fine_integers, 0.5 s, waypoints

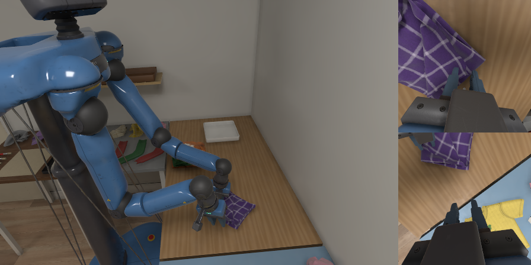R 442 -287 152, 27 11 -96, 85 -49 18, 28. L 478 -89 28, -12 4 -99, -95 30 13, 27. Camera 319 -837 895, 10 84 -53, 99 -15 -5
44221,-28667,15175,26373,15668,4565,2833,47825,-8916,2773,18097,-24769,-1603,2694

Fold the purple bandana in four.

44229,-28670,15165,26374,15668,4565,2833,47872,-8945,1975,18106,-24777,-1568,2394
